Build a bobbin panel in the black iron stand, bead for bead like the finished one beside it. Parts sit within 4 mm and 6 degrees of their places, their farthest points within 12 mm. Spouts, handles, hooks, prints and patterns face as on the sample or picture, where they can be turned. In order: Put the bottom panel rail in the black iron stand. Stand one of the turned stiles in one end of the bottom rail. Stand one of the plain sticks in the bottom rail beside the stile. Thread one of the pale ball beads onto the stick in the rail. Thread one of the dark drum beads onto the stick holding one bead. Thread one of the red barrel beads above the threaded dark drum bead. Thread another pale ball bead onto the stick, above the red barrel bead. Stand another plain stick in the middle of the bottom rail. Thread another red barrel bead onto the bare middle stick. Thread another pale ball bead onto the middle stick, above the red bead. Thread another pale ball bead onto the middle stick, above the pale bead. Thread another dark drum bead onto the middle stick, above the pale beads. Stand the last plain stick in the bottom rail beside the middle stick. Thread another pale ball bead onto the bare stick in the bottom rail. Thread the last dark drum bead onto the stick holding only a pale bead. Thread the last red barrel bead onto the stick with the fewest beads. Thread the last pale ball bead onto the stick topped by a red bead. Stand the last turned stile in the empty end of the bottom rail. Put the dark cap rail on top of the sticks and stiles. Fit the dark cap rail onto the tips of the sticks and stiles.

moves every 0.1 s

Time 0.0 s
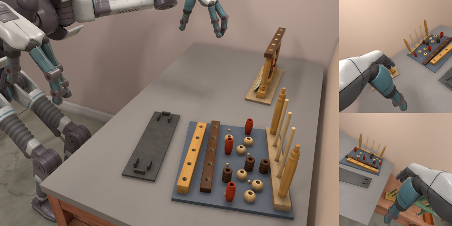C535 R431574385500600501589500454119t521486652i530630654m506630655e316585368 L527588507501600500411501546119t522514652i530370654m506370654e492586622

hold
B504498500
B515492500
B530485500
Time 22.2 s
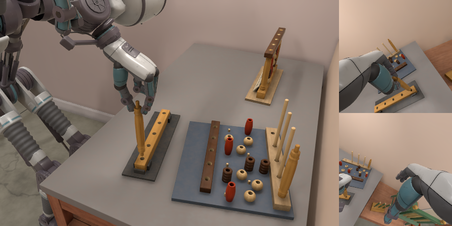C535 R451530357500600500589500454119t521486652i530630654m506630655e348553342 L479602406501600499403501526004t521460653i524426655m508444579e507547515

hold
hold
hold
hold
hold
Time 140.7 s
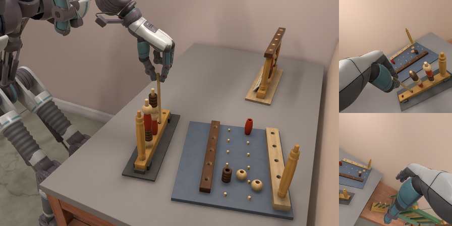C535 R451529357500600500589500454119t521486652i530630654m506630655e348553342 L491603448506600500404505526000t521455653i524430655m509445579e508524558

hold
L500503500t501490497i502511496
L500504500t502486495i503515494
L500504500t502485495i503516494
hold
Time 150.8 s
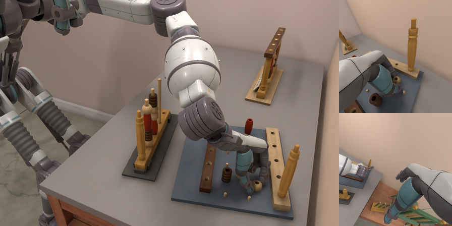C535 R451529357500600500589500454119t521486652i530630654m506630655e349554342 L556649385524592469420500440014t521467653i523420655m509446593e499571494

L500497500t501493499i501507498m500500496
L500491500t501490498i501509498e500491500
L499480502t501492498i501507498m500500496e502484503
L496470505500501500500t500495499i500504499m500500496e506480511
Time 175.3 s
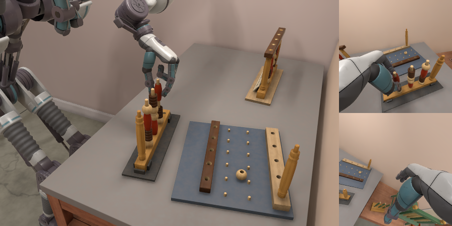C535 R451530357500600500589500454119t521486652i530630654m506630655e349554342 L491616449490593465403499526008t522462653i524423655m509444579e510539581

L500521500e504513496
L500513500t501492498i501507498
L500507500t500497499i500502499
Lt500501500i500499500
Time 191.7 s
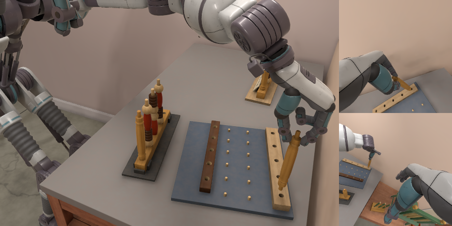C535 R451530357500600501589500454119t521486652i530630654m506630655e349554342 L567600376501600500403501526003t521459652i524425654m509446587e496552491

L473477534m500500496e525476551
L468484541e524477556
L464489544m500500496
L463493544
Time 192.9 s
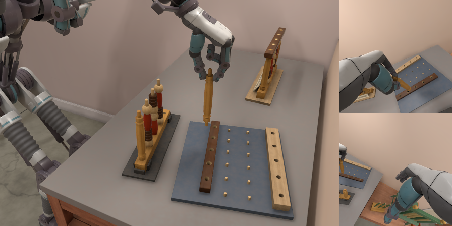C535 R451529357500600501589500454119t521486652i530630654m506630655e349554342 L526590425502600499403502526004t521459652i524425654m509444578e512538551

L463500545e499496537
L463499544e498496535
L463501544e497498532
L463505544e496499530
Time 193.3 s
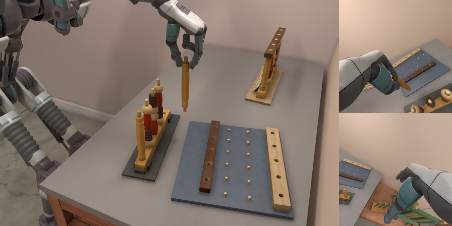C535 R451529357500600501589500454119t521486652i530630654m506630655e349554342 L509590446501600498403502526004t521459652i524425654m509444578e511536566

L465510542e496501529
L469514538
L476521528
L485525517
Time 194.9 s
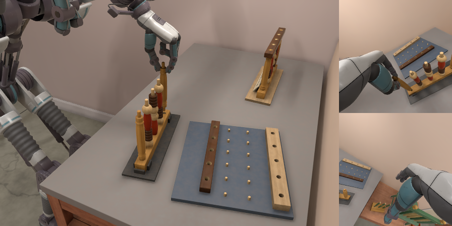C535 R451529357500600500589500454119t521486652i530630654m506630655e349554342 L494603463502600501403502526004t521459652i524425654m509444578e511542576

L500506500
L500506500
L500506500
L500506500
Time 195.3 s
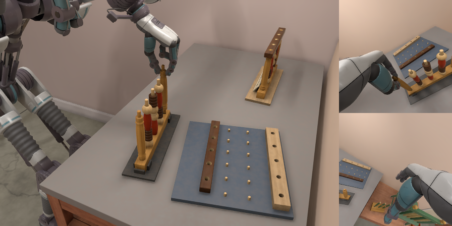C535 R451530357500600500589500454119t521486652i530630654m506630655e349554342 L494605463503600501404503526004t521459652i524425654m509444578e511542575

hold
hold
hold
L500502500t504474491i504526490m500500501
Lt503479493i503521492
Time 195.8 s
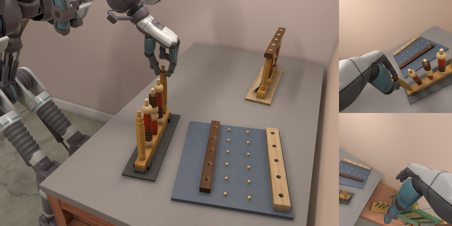C535 R451529357500600500589500454119t521486652i530630654m506630655e349554342 L494606463503600501404503526003t521459652i524425654m509444578e511543575

Lt501493498i501507498m500499500
L500501500t500501500i501500500m500500499
Li500499500
L500500500t500501500i500499500
L500497500i500499500
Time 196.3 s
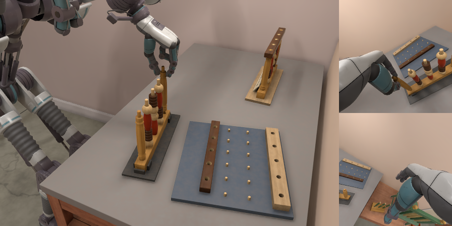C535 R451530357500600500589500454119t521486652i530630654m506630655e349554342 L494606463503600501404502526007t521461653i524422655m509444578e511543575

L500492500t500503500i500497500
L500484500t500507500i499494500m500501505
L499478500m500502509
L494478502m500501511e496485502
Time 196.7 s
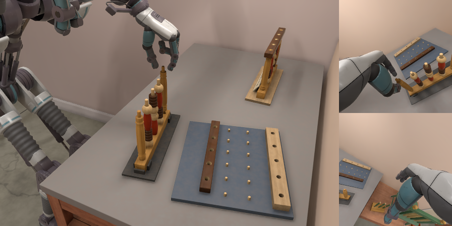C535 R451529357500600500589500454119t521486652i530630654m506630655e349554342 L494599463503600501404502526015t521467653i523417655m509446585e511540576

L489482503
L485488504m500500503
L485495504t501501501m499500503
L489504503
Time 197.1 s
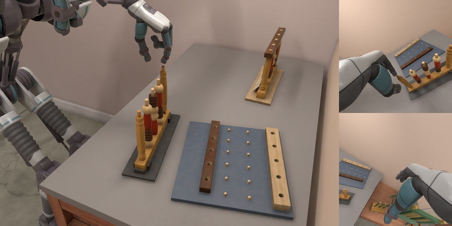C535 R451529357500600500589500454119t521486652i530630654m506630655e349554342 L488595464503600501404503526017t521469653i523416655m508446591e510536575

L495509501
L499512500i500499500m500499501
L500512500
L500514500i499499500
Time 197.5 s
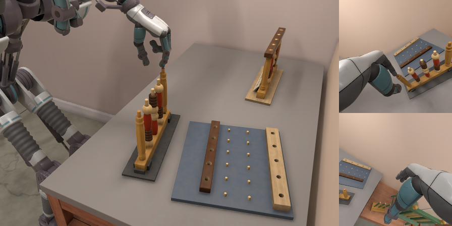C535 R451529357500600500589500454119t521486652i530630654m506630655e349554342 L487599464503600501404503526017t522469654i523416654m508446592e510538574

L500515500
L501514500e501504498
L501512500
Li499497501
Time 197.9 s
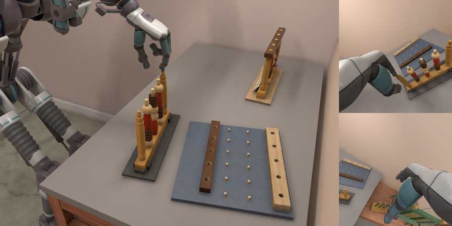C535 R450529357500600500589500454119t521486652i530630654m506630655e349554342 L487601464505600500404505526017t522469654i523417654m508445592e511539574

hold
Li499497502
Li499497502
Li499497502
Li499496501
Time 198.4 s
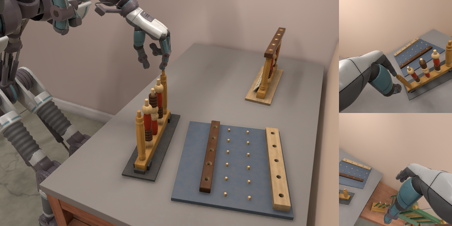C535 R450529357500600500589500454119t521486652i530630654m506630655e349554342 L487601464505600500404505526017t522469654i523417655m508445592e511539574

hold
L501509500
L501504500
L501495500
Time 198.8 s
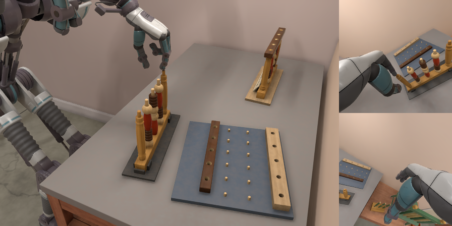C535 R451529357500600500589500454119t521486652i530630654m506630655e349554342 L487601464504600500404504526018t522469654i522415655m508445593e511539574

L501487500
L501484500i500500499
L500487500i500502499
hold
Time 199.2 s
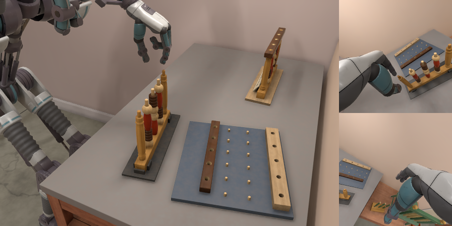C535 R451529357500600500589500454119t521486652i530630654m506630655e349554342 L487595464503600501404503526018t522469654i522415655m508445593e510537575

L500498500i500501500
hold
hold
hold
Lt500504500i500493501m500500505
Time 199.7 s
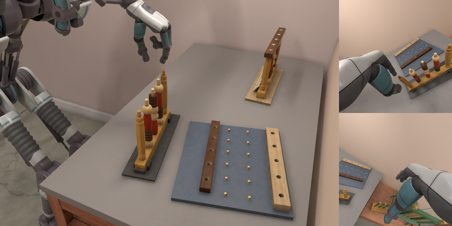C535 R451530357500600500589500454119t521486652i530630654m506630655e349554342 L487595464503600501404502526018t522469654i523415655m508445593e510537575

Lt499518502i500480502m499494527
Lt500532501i507466501m498466552
Lt501534499i507466498m499439552
Lt501526497i509478497m500440530
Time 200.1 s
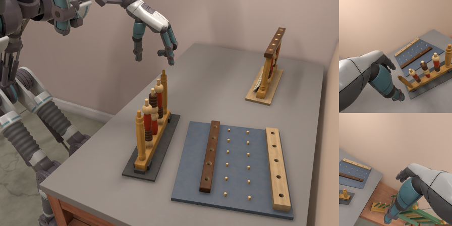C535 R451529357500600500589500454119t521486652i530630654m506630655e349554342 L487595464503600501404502526082t521499655i528380656m506413647e510537575

Lt500514497i506490498m503459508
Lm502480500
Lt500503499
hold
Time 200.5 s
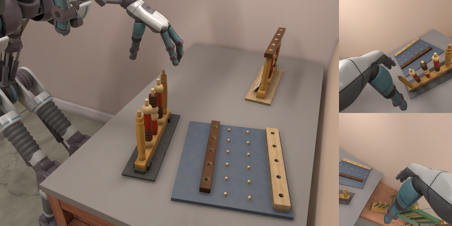C535 R451529357500600500589500454119t521486652i530630654m506630655e349554342 L487595464503600501404502526119t522513652i534371654m509370655e510537575

Lt500499501i500504501m500501500
L503500496t500495501i500508501m500505500
L506500492t500492502i500510501m500509500e500498494
L512500483t500490501i500510500m500510500e501497489
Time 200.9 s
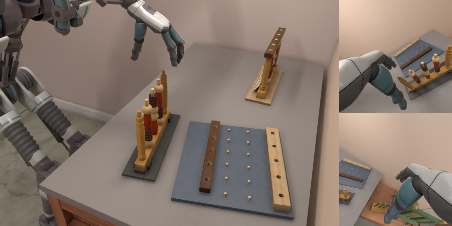C535 R451529357500600500589500454119t521486652i530630654m506630655e349554342 L488595463503600501404502526115t522511652i534378655m509373655e510536574

L518500475t500489501i500510500m501510500e502499483
L524500465t500492500i500510500m501510500e503501475
L528501458499499500500i500510500m500511500e504504470
L530505454t500498498i500510500m500511500e504506466
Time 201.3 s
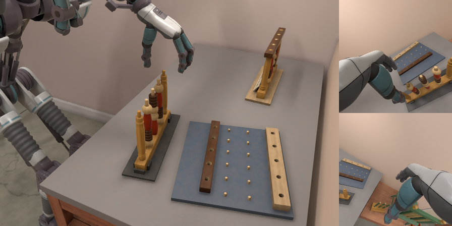C535 R451529357500600500589500454119t521486652i530630654m506630655e349554342 L498595450502600501403502526086t522498654i534393655m509389655e511537564

L531510454499499500500t500495500i500510500m500511500e503506465
L531518457499499500500t500491500i500511500m500510500e503510468
L532526461t500490500i500511500m500510500e503517469
L532534465499499500500t500490500i500505500m500511500e504522474
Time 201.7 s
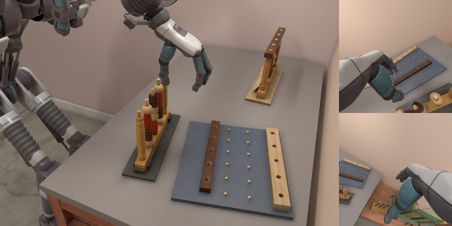C535 R451530357500600500589500454119t521486652i530630654m506630655e349554342 L510602432501600502403501524064t522489654i534407655m509403655e513541550

L531537468498499500500t500490500i500505500m500506500e503522476
L529541472t500490500m500505500
L528543474t500489500
L524545477498499500500t500497499i500503499m500504499e501526480
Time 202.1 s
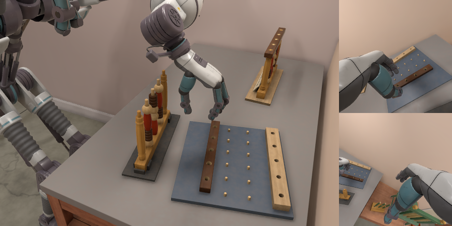C535 R451529357500600500589500454119t521486652i530630654m506630655e349554342 L523618420501600501403500524045t522477654i533411655m509411655e514551540

L520547482t500490498i500507498m500507498
L513542488t500499500i500499500m499500500
L507537494t500497500i500499500m499500500
L503525498t500501501i500496501m500497501e500512495
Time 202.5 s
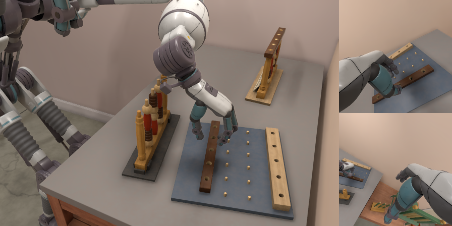C535 R451530357500600500589500454119t521486652i530630654m506630655e348553342 L529635414500600500403500523038t522472653i534413654m508413654e514561534

L501517500
L500506500
hold
hold
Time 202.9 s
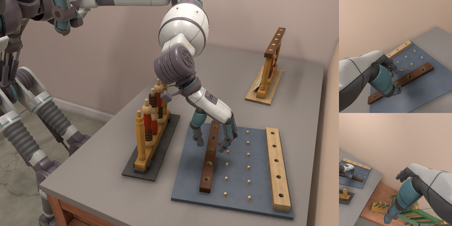C535 R451529357500600500589500454119t521486652i530630654m506630655e349553342 L529639414501600499403501523040t522472653i534411655m509412655e514562534

L500501500
hold
hold
hold
L500504501
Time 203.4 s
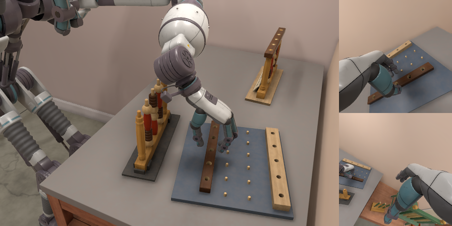C535 R451530357500600500589500454119t521486652i530630654m506630655e349553342 L529639414501600499403501523040t522472653i534411655m509412655e514563534

L501509502
L501517502
L502521502t500497500i500502500m500502500
L501519501t500494500i500505500m500505500
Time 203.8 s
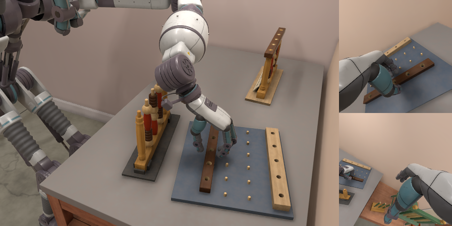C535 R451530357500600500589500454119t521486652i530630654m506630655e348553342 L530647415501600499403501523037t522471653i534413655m509413655e514566534

L501513500500499499500i500505500m500505500
Lt500495500i500506500m500505500e500500498
Lt500496500i500506500m500505500
L500500500t500496500i500506500m500505500
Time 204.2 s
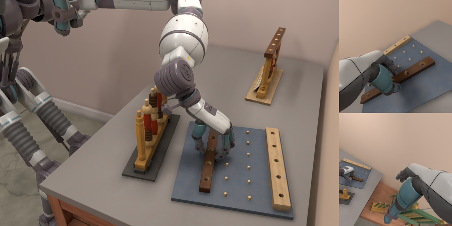C535 R451530357500600500589500454119t521486652i530630654m506630655e349554342 L530649415501600499402501522026t522466654i534419655m509419655e514568534

Lt500495499i500503499m500502499
Lt501483495i499507498m500506497
L500496500t503473491i498511496m499511495
L500489500t503472490i498514495m499513494
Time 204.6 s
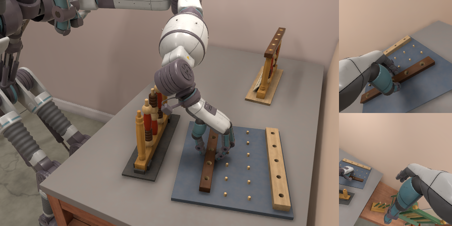C535 R451530357500600500589500454119t521486652i530630654m506630655e349554342 L530648415501600499402501522023t522463653i534419655m509419654e514567534

L500478500t503471490i498516495m499515494
L498469501e500482504
L493458503e500476507
L486452505500501501500e499471507
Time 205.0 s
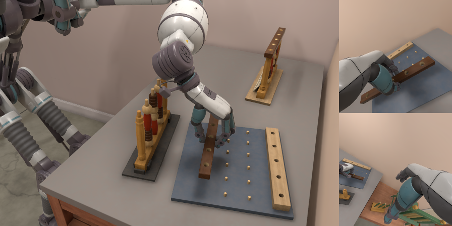C535 R451530357500600500589500454119t521486652i530630654m506630655e349554342 L528634415501600499402502522023t522464653i534420655m509420654e514561535

L477451509
L470451511501501500500
Re500501500 L464456514501501500500e498475509
L462457514e497475507
